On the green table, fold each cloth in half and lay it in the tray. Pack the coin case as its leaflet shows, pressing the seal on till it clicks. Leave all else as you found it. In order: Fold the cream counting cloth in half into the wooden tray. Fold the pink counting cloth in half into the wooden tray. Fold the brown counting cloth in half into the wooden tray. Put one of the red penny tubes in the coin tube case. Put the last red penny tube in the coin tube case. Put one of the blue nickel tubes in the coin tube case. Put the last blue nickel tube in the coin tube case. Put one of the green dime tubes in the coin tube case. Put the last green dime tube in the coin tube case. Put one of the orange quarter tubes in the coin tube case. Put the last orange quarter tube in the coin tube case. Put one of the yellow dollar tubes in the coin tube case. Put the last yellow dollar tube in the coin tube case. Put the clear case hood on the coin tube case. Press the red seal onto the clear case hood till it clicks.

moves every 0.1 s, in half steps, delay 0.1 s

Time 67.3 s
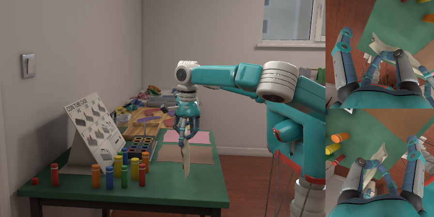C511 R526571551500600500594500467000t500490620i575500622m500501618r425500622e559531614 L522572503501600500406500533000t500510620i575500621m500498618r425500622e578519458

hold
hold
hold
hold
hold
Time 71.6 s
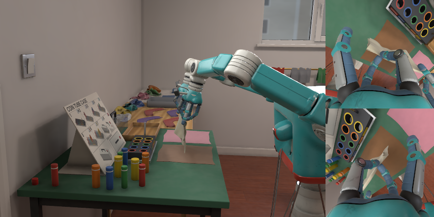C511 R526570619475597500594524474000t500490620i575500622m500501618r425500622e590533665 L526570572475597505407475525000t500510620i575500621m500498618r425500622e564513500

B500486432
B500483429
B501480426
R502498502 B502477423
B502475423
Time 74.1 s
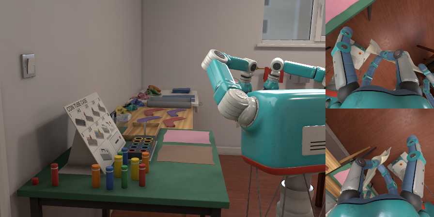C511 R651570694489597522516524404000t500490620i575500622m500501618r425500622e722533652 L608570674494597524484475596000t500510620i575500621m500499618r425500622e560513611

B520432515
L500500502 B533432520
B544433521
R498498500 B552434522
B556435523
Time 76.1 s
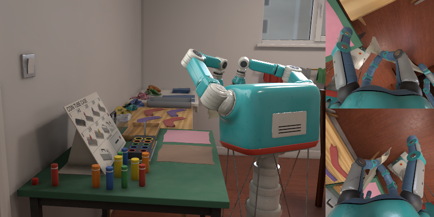C511 R615570750486597520531524408000t500490620i575500622m500501618r425500622e694533719 L575570724490597523469475592000t500510620i575500621m500499618r425500622e539513656

R500498500 L500498500 B507453588
B508456599
R496498498 L496498498 B508459604
L496498496 B509462603
B510466600
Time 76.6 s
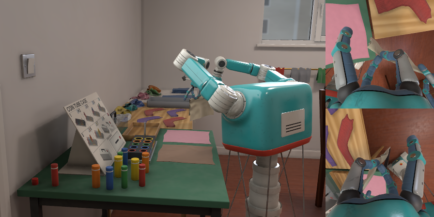C511 R576570746481597516554524419000t500490620i575500622m500501618r425500622e662533737 L545570710484597520445475580000t500510620i575500621m500499618r425500622e529513635

B511470602
R498498498 B511473605
B512476600
B512480591
B512483587
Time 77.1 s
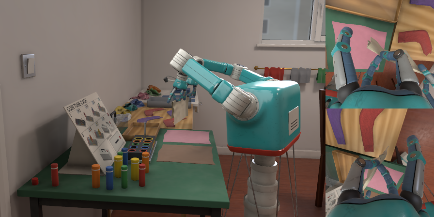C511 R538570731478597510575524438000t500490620i575500622m500501618r425500622e621533747 L518570688479597514425475561000t500510620i575500621m500499618r425500622e524512611

B512485581
B511488570
B511491562
B510493550
R500498502 L500498502 B509495540
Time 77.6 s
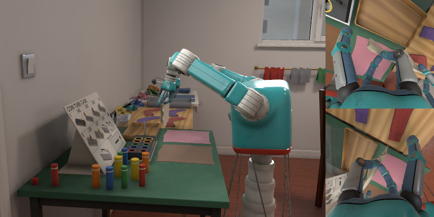C511 R510570711476597504587524458000t500490620i575500622m500501618r425500622e586533746 L502570665477597509412475541000t500510620i575500621m500499618r425500622e526512590

R504498502 B508496530
B506498519
L504496500 B504499511
L506496500
R504496502
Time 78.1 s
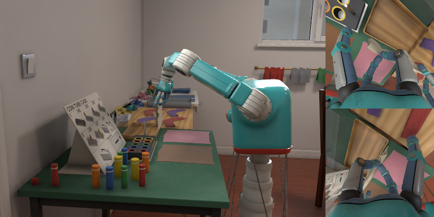C511 R501570704476597503591524465000t500490620i575500622m500501618r425500622e573533744 L496570657476597507409475534000t500510620i575500621m500499618r425500622e527512584

hold
hold
hold
hold
hold
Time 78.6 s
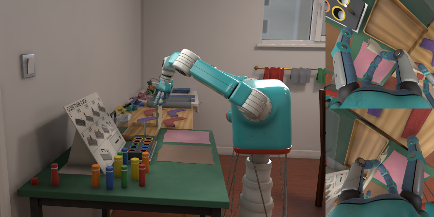C511 R501570704476597502591524465000t500490620i575500622m500501618r425500622e572533745 L496570657476597507409475534000t500510620i575500621m500499618r425500622e527512584

hold
hold
hold
hold
R492496498 L492496498500500502500
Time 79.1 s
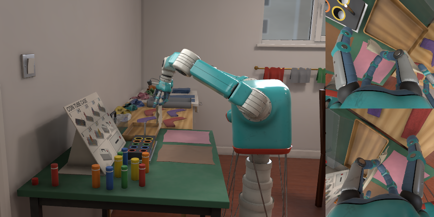C511 R501570704476597502591524465000t500490620i575500622m500501618r425500622e572533745 L496570657476597507409475534000t500510620i575500621m500499618r425500622e527512584

R480496498500500502500 L480496496500502504500
R468498496500500504500 L468500496500504506500
R460500496502498506500 L462500496502504508500
R458500496502498506500 L460500496502504508500
R458500496500500506500 L458500494502502508500
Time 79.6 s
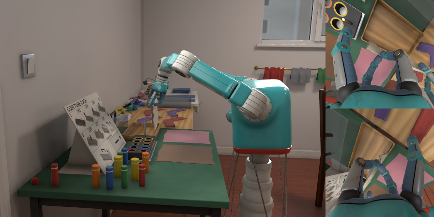C511 R493571704473596503590526466000t500490620i575500622m500501618r425500622e569534741 L489570657472596508412471537000t500510620i575500621m500499618r425500622e526514584

R458500498500500506500 L458500496500502508500
R458500500 L458500498500504508500
R458500500502498504500 L460502500502504508500
R458502500502498506500 L460502500502504508500
R456502502500500506500 L456502500500504508500
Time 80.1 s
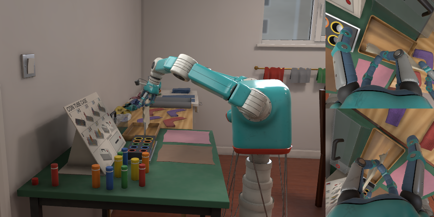C511 R481572703469595503589530467000t500490620i575500622m500501618r425500622e562535734 L477572656466593510415464539000t500510620i575500621m500499618r425500622e524518584

R456504504500500506500 L456502502500504510500
R456504504502500508500 L456506502500506510500
R456506504502500508500 L454506502500506510500
R460508504500500506500 L458508504500506510500
R464510504500500506500 L464512504500504508500
